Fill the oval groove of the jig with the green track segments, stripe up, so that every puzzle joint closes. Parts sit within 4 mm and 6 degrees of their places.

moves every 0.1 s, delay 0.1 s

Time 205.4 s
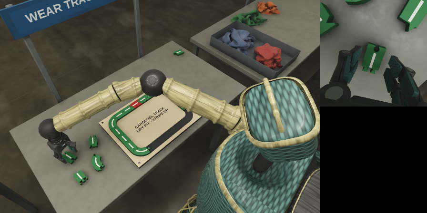C552 R382762380500600500448500414059e492673416

R501504500
R502508500
R501511499
R500512499
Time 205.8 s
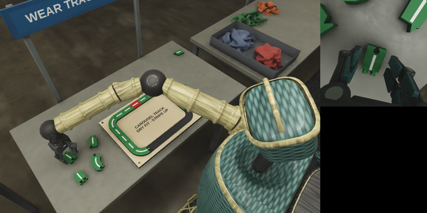C552 R382765380500600500448500414059e492673417

R500511499
R500508500
R501504500
hold
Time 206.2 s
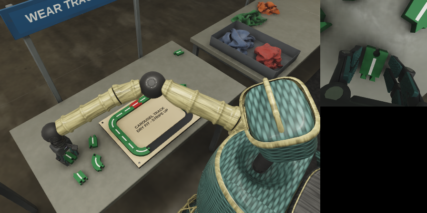C552 R382769379500600500448500414059e491676416

R500500500
hold
R500500500500500500475
hold
hold
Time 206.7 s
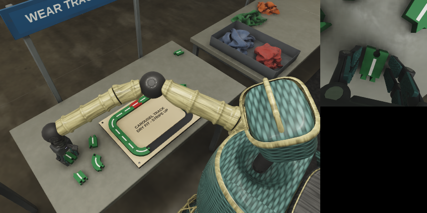C552 R382769379500600500448500414054e491676416

hold
R500499500
R501493500500501500500
R502486500499502500500
R506478501499506500500
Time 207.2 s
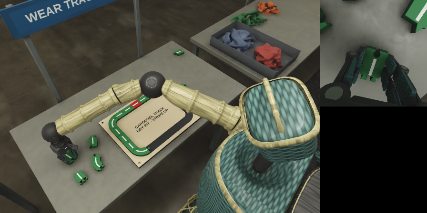C552 R383768379500600500448500415042e492675416

R512474502500510500500e510479510
R522479503500516500500e515474516
R531486504500521500500e519471520
R541493506500523499500
